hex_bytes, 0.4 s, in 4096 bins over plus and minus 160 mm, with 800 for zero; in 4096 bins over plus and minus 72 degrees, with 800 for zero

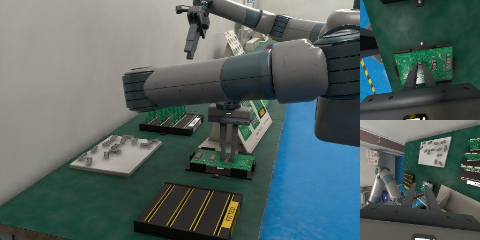R 34 179 1361, -22 71 -67, 22 71 67, 30. L 157 476 1107, 0 100 1, -95 0 31, 20. Base. Camera 516, 0 30 95, 100 -1 0

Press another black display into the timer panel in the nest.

800800800800800800C477B19DB6AF8048019BCD83800800800
